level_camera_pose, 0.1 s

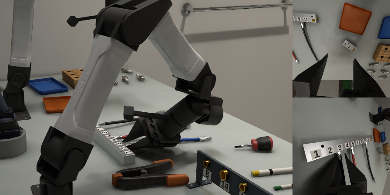R -34 459 1088, -61 67 41, -32 -69 64, 20. L -130 323 1420, -1 100 1, -34 -2 94, 75. Camera 1278, 1 30 95, 100 -2 0
R491615522439567541468431564020 L468581605499600501466498594075

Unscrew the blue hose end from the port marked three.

R491615522439567541468431565020
